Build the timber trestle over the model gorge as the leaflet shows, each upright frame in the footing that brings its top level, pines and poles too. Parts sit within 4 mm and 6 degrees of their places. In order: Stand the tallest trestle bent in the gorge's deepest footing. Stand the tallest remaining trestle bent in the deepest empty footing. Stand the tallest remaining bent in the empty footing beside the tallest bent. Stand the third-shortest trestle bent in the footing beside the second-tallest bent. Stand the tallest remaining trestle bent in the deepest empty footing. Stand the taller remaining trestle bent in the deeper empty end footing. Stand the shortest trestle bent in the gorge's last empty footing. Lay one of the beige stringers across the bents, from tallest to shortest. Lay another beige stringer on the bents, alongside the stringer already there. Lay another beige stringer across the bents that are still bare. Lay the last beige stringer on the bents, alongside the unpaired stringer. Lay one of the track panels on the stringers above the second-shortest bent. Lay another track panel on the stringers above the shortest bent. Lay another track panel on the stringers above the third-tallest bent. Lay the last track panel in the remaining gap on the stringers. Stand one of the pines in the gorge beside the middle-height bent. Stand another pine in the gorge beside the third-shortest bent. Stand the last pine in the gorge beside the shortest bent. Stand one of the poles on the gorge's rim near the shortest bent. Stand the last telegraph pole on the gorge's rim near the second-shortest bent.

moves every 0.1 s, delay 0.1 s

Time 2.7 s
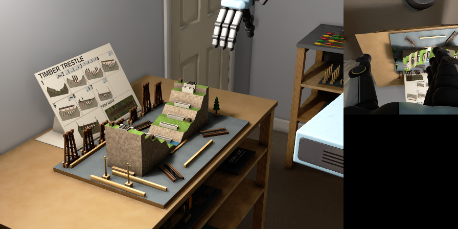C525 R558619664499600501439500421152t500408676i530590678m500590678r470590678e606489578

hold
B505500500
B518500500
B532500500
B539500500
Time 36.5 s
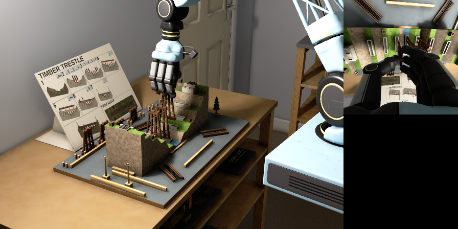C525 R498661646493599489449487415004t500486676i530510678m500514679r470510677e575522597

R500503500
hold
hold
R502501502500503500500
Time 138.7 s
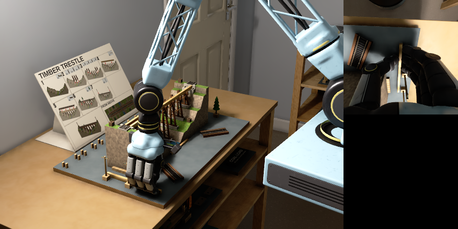C525 R484700559497600498448497414004t500484677i530512679m500511679r470511679e538528564

Rt500506497m500499498r500498498
Rm500500499
R501501499
R504500497i500498499
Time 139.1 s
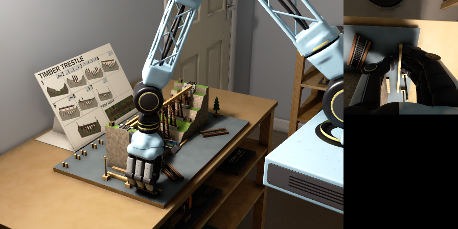C525 R484700559497600498448497414004t500484676i530512678m500511678r470511678e538528564

R507500495
R509500495
R509500495
R509500495
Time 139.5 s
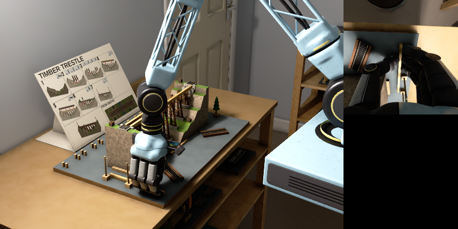C525 R487700557497600498448497414004t500484676i530512678m500512678r470511678e538527563

R506500496
hold
hold
hold
Rt500502499i500499499r500499499
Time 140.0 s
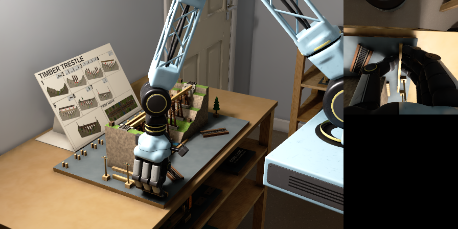C525 R489700556497600498448497414004t500484676i530512678m500512678r470511678e539526561

Rt500499500i500499500m500499500r500499500
R501501500i500501500m500501500r500501500
Rt500499500
Rt500499500i500502500m500502500r500502500
Rt500498500m500502500
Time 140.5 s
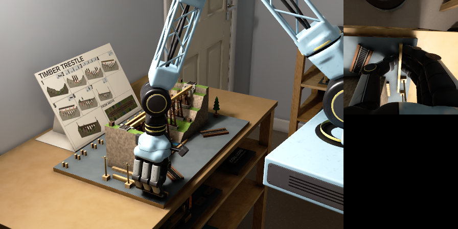C525 R489700556497600498448497414006t500484676i530513678m500513678r470512678e539526562

Rt500495500i500503500m500503500r500503500
hold
R500500501t500494501
hold
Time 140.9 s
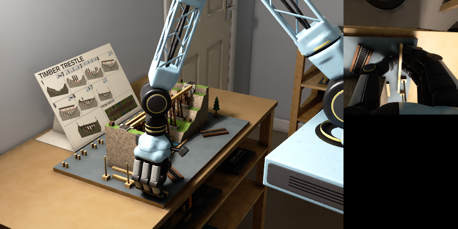C525 R489701556497600498448497414010t500482675i530515678m500515678r470515678e539526561

Rt500496501
hold
R500500500
hold
R500496500
R500490500
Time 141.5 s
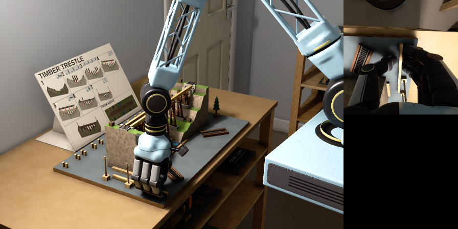C525 R489700556497600498448497414014t500479676i530516678m500516678r470516678e539526562

R496486502t500502500i500501500m500501500r500501500
R488486506501500499500t500503500
R484492509502500498500
R486500508502500498500t500502500
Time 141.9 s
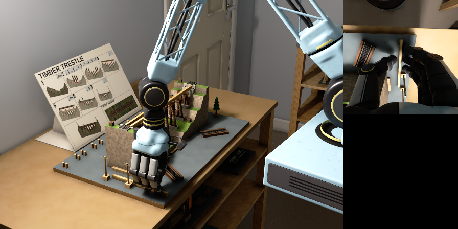C525 R487695557498600498448497414014t500479676i530517678m500516678r470516678e542524562

R492504505
R496503502
hold
hold
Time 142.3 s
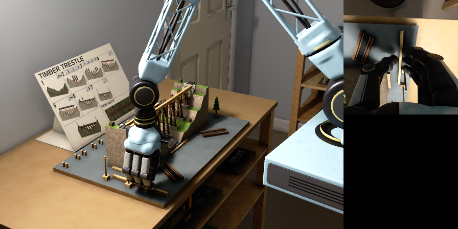C525 R483696559500600500448500414013t500480676i530517678m500517678r470516678e539526562

hold
R500506499
R500512499
R500513500
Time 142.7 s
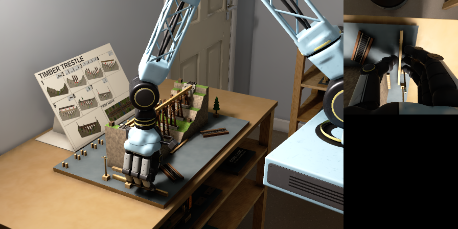C525 R483698559500600500448500414013t500480676i530517678m500517678r470516678e539526562

R500510500
hold
R500502500
hold
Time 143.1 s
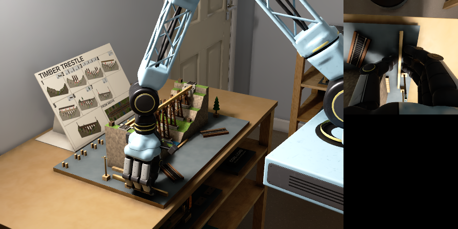C525 R483701559500600500448500415013t500481676i530517678m500517678r470516678e536529562

Rt500501500
hold
R500501499
hold
R499501499
hold
R500501499500500501500
hold
R500501499500500500500t500502499
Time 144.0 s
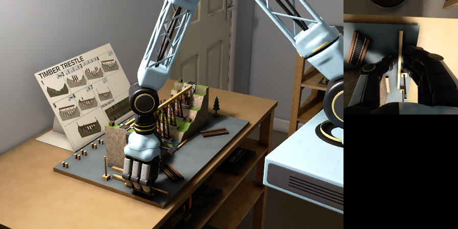C525 R483701559499600500448500415013t500480676i530517678m500517678r470517678e536529561

hold
hold
R500500500
Rt500500501r500501500
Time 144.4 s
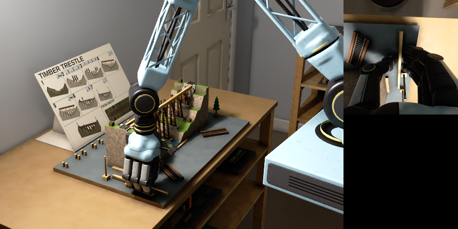C525 R483701559499600501448500415012t500481676i530516678m500516678r470516678e536529561

Rt500501500i500498500m500498500r500498500
Rt500504500i500495500m500495500r500495500
Rt500505500
Ri500495500m500495500r500494500
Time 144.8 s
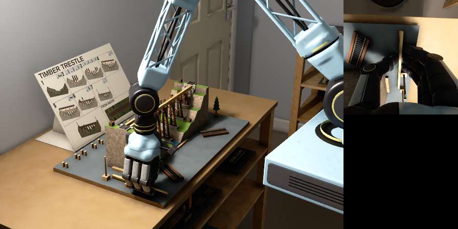C525 R483701559499600500448500415009t500482676i530515678m500515678r470515678e536529561

Rt500499500i500494500m500495500r500499500
Rt500502499i500498499m500499499r500498499
Rt500505497i500498498m500498498r500497498
Rt500509496i500498498m500498498r500496498
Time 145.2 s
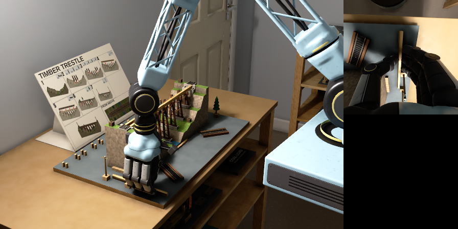C525 R483700559499600500448500415005t500483676i530511679m500511679r470512679e536529561

R500499500
R500493500i500497499
R500485500t500507498
R500476500m500497499
